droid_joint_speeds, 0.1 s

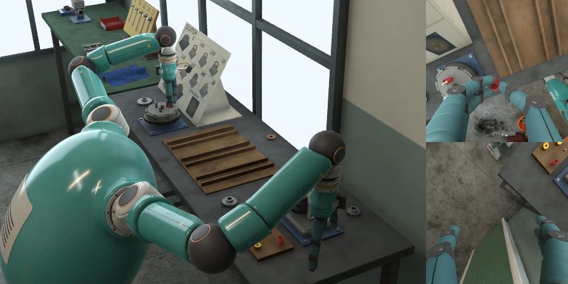R joints 156 108 -98 93 107 -113 -31, 430 -475 225, 1 1 -100, 65 76 1, 126, tips 0 -75 146, 12 74 147, -12 74 147. L joints 138 125 -89 111 -73 106 -94, 359 498 153, 0 0 -100, -34 -94 0, 6, tips 0 11 146, 12 -13 146, -12 -12 147. Torso joints 328. Base. Camera -108 -1412 1070, 27 83 -49, 94 -33 -4

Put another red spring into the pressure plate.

[0.00, 0.01, 0.00, 0.00, 0.00, 0.00, 0.00, 0.00, 0.000, 0.000, 0.000, 0.000, 0.000, 0.000, 0.000, 0.000, 0.000, -0.40, 0.14, 0.17, -0.64, -0.16, -0.04, -0.84, 1.00, 0.000, -0.012, -0.011, 0.000, 0.000, 0.000, 0.000, 0.000, 0.000, 0.001, 0.000, 0.000, 0.00]
